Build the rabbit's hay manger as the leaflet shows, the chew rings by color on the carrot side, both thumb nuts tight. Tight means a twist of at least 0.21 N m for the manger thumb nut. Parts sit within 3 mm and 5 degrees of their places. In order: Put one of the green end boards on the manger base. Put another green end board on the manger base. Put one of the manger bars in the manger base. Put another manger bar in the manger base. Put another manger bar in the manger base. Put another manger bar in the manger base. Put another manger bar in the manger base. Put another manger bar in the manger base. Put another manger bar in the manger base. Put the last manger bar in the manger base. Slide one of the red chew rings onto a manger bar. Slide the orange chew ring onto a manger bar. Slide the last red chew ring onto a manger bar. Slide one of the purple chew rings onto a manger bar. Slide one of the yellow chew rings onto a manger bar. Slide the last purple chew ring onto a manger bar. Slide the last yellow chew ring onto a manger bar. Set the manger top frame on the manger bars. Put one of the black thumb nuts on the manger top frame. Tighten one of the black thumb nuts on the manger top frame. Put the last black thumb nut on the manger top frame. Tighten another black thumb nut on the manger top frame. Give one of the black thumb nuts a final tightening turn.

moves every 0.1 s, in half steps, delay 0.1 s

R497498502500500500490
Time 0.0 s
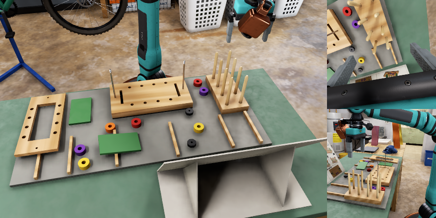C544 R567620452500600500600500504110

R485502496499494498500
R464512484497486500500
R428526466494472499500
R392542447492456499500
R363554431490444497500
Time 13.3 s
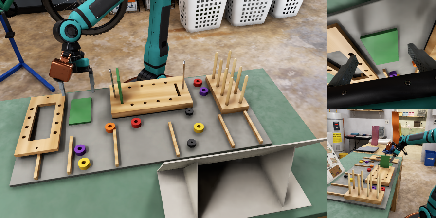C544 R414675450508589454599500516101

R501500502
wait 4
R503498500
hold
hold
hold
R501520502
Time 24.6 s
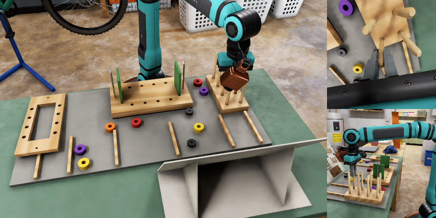C544 R557657439500600500600500504011

R498494501
R498470501
R498440501
R497416502
R492408503
R470424502
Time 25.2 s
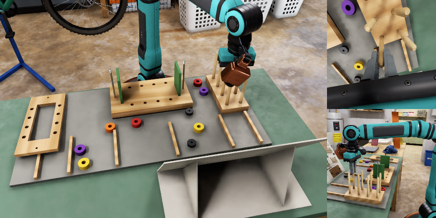C544 R557651438500600500600500504011

R438446503
R390466501
R346478503
R315486501
R301494502
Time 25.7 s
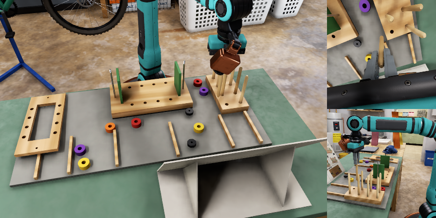C544 R547641438500600501600500504011

R295498501
R294502502
R294506502
R294510502
R295514504
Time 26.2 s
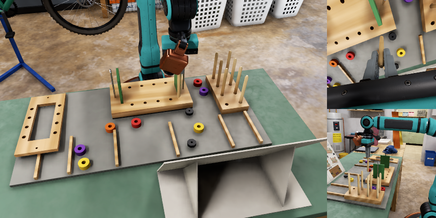C544 R507641438501600501600499504011

R302518503
R329516503
R365516502
R415510502
R454506501
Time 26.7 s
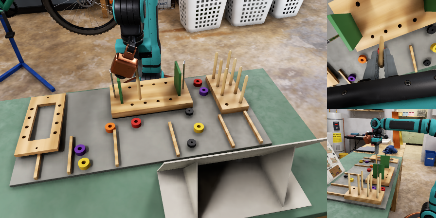C544 R472644438501600500600499504011

hold
hold
hold
hold
hold
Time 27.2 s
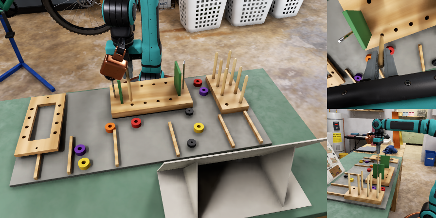C544 R466645438500600500600500504011

hold
R502498503
R504498502
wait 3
R500514503
R500528503
R500542503
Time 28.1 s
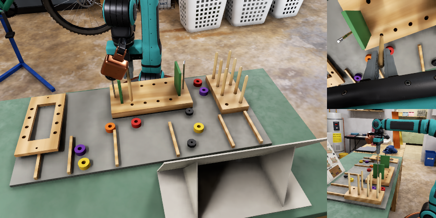C544 R467645438500600500600500504011

R501544502
R501546502
R501544502
R500534503
hold
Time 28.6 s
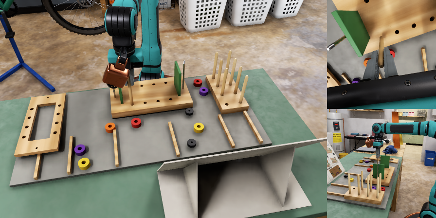C544 R467654438500600501600500504011

hold
hold
hold
R501500502500500500513
hold
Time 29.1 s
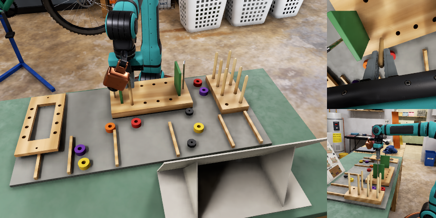C544 R467656438500600500600500504011

hold
hold
hold
hold
R500472503
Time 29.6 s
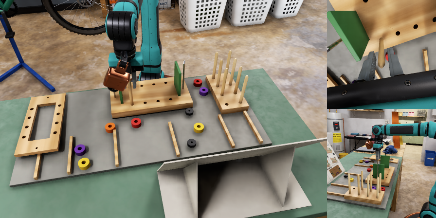C544 R467656438500600500600500504024

R500442503
R501398502
R506370501
R516374501
R530396503500500500510
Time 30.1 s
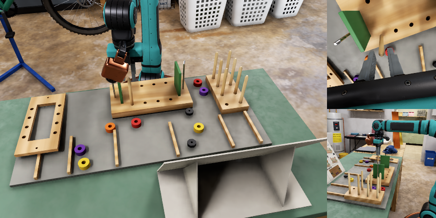C544 R467645438500600500600500504024

R561432505
R595462505
R632482505
R661492507
R679496508
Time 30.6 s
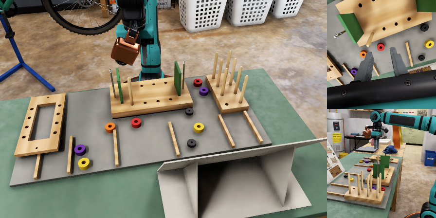C544 R479632438500600500600500504034

R687498509
R689498508
R689498508
R691498507
R692500509
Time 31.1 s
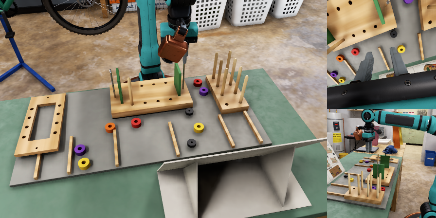C544 R513631439499600500600501504034

R692502509
R692506509
R686516508
R677530509
R646552507
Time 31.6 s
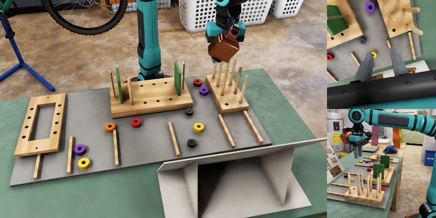C544 R548632440499600500600501504034

R609572507
R570594504
R542608504
R521604502
R510590503
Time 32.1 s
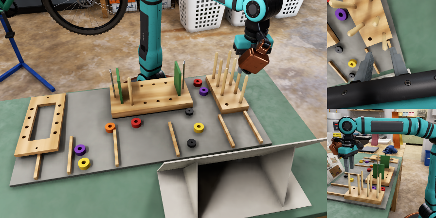C544 R569645441499600500600501504034

R502558503
hold
hold
R498502501
hold
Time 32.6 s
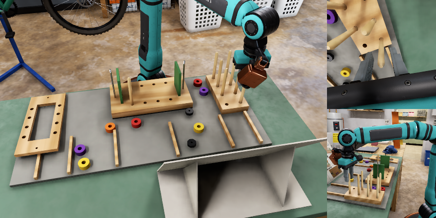C544 R571657441500600500600500504034

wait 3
R497496502
hold
hold
R497496502500500500466
hold
hold
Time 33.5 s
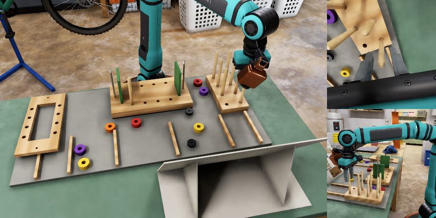C544 R571657441500600500600500504026

hold
R498484501
R498460501
R498434501
R497414502
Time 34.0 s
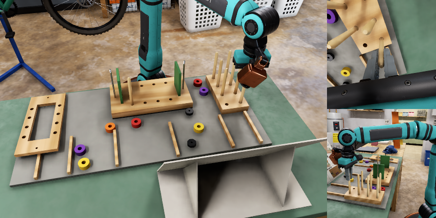C544 R571657441500600500600500504011

R490416503
R472432503
R440454502
R400470501
R360480501
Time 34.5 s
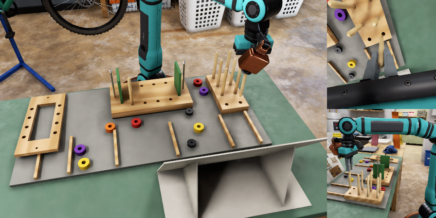C544 R569643441500600500600500504011

R335486501
R321492502
R315496501
R311500502
R311504502
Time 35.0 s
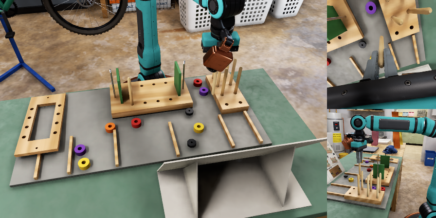C544 R543640441501600501600499504011

R311506502
R311510502
R314512502
R318516502
R335516501
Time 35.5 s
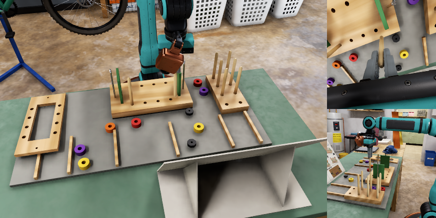C544 R504642440501600501600499504011

R365516502
R405512502
R445506503
hold
R491500501
